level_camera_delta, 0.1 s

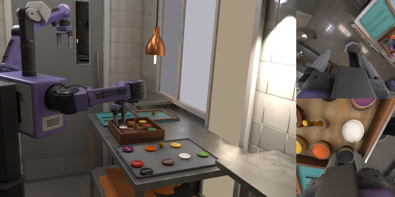R -145 512 1543, 0 100 0, -69 0 -73, 49. L -528 89 1800, 0 100 0, 82 0 -57, 94. Base. Camera 561, 1 22 97, 100 -4 0

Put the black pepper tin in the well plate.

R500500500500500500515 L500500500 B500500500
